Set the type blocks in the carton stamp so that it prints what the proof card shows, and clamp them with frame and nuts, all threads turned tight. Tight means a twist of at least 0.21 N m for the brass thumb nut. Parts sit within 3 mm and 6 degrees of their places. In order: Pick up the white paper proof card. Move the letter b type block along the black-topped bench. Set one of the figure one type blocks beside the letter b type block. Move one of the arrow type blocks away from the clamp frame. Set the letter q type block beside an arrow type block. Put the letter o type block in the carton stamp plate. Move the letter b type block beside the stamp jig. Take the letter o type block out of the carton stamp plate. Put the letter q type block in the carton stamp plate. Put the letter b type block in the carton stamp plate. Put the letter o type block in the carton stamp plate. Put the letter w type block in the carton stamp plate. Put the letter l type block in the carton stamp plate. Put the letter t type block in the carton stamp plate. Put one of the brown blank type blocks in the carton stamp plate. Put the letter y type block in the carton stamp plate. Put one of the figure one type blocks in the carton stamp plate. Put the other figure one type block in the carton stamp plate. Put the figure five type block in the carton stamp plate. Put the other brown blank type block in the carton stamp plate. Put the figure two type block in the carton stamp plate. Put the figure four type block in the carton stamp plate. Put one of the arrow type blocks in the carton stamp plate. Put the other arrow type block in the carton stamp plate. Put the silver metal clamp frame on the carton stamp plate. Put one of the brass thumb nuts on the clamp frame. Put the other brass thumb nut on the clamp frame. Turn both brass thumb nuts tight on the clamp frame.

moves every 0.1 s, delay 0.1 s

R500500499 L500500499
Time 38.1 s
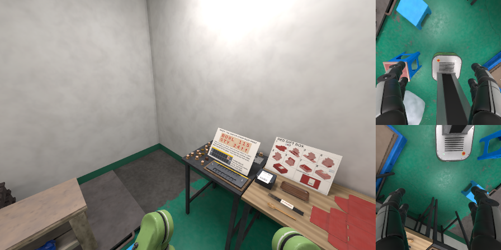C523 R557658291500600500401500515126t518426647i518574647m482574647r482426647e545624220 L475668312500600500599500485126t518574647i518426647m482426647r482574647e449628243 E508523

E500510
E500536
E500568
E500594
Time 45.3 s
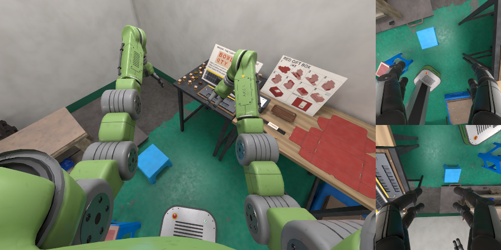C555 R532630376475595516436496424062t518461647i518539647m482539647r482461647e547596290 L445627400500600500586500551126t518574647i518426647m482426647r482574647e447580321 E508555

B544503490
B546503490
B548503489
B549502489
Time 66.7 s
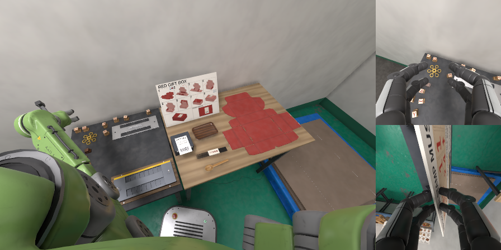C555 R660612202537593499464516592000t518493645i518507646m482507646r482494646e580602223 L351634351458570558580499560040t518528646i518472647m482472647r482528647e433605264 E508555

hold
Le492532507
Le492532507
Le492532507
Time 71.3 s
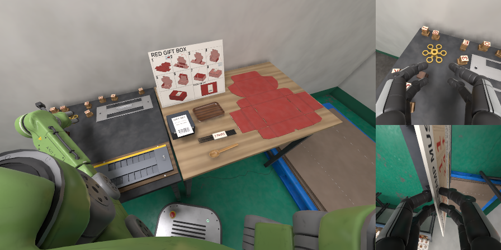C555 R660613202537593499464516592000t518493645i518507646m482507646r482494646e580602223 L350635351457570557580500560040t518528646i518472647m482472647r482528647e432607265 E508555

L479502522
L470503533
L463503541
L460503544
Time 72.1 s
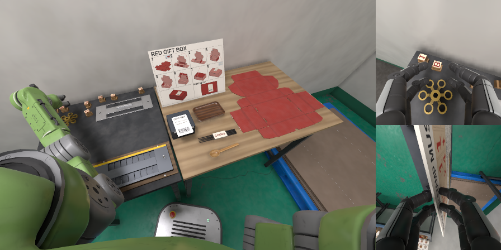C555 R660611202537593499463516592000t518493645i518507646m482507646r482494646e581601222 L322637384458571556580500560039t518528646i518473647m482472647r482527647e403593294 E508555

L482506519
L491504509
hold
hold
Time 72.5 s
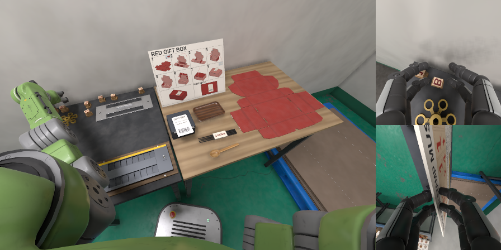C555 R660611202537593499464516592000t518493645i518507646m482507646r482494646e581602222 L318639389458571556580499560039t518528646i518473647m482472647r482527647e398589299 E508555

hold
hold
hold
L499509499t500499500m500501500
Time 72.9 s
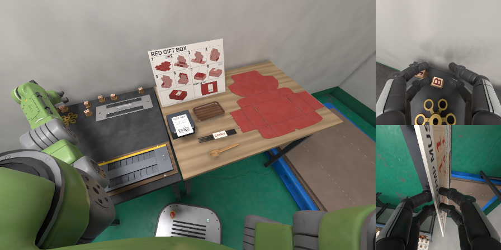C555 R660612202537593499464516592000t518493645i518507646m482507646r482494646e581602222 L318639389458571557580500560039t518528646i518473647m482472647r482527647e398589300 E508555

L499516499500499501500t500493498i500511497m500511497r500489497
L499516500t500498500i500502500m500502500r500498500
L499512500500500500500t500496499i500507498m500507498r500493498
L499506499t500487496i500517494m500517494r500483494
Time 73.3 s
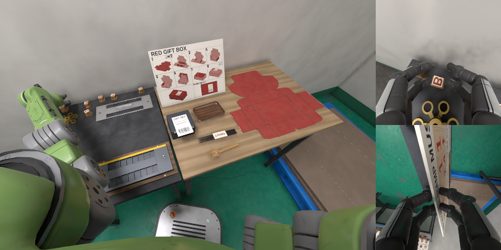C555 R660612202537593499464516592000t518493645i518507646m482507646r482494646e581602222 L317646390457571556580500560030t518524646i518478646m482478646r482522646e398591300 E508555

Lt500499500i500503500m500503500r500498500
Lt500494499i500509498m500509498r500491498
Lt500508503i500489504m500493503r500506503
Lt500505502m500493502r500507502
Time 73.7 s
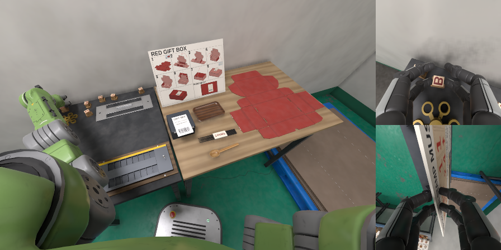C555 R660612202537593499464516592000t518493645i518507646m482507646r482494646e581602222 L317646390457571556580500560016t518518645i518486644m482482645r482519645e398591300 E508555

Lm500491502r500508502
L500499499m500497500r500503500
L501499499
Lm500502500r500498500
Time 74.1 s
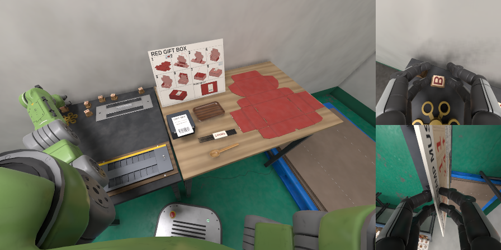C555 R660611202537593499464516592000t518493645i518507646m482507646r482494646e581602222 L318646389457571556580500560030t518524647i518477646m482475647r482525647e398591300 E508555

hold
Lm500501500r500499500
hold
Lt500495500i500504500m500506500r500494500
Lm500505500
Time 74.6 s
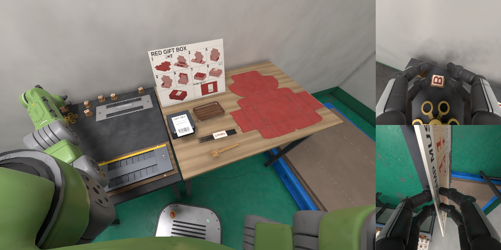C555 R660612202537593499464516592000t518493645i518507646m482507646r482494646e581602222 L318646389457571556580500560031t518524647i518477646m482476647r482524647e398591300 E508555

Lt500495500i500504500m500505500
Lt500496500i500504500m500505500r500496500
Lt500498499i500503499m500504498r500495498
Lt500492497i500512496m500514495r500486495
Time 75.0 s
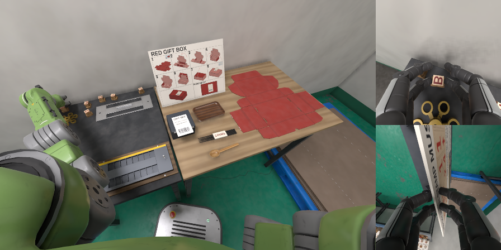C555 R660612202537593499464516592000t518493645i518507646m482507646r482494646e581602222 L318646389457571556580500560020t518517647i518482646m482481647r482519647e398591300 E508555

Lt500487494i500519491m500522490r500477490
Lt500487494i500519492m500523490r500477490
Lt500493497i500511495m500521491r500478490
Lt500508504i500489506m500502501r500499500
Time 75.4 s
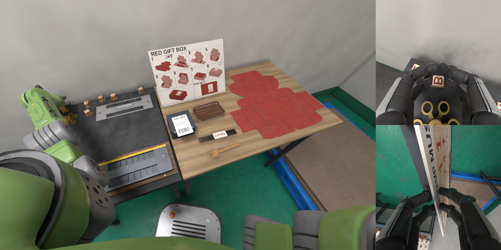C555 R660612202537593499464516592000t518493645i518507646m482507646r482494646e581602222 L318646389457571556580500560000t518508642i518496640m482483646r482517646e398591300 E508555

L500496499
L500490499r500498500
L502480496500501500500r500497500
L505468491499503499500m500505499r500496500
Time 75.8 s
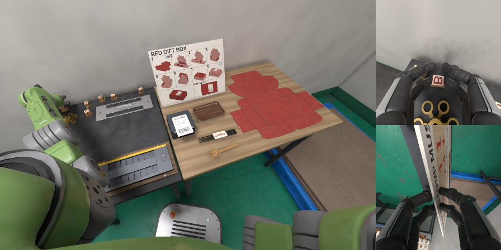C555 R660611202537593499464516592000t518493645i518507646m482507646r482494646e581602222 L318643389457571556580500560013t518515646i518485646m482481648r482519647e399590299 E508555

L514469480498508499500r500495499
Rt500524485r500538470 L526482465496515498500m500505499
L534495454495519498500m500506498r500494498
L536498452496521498500
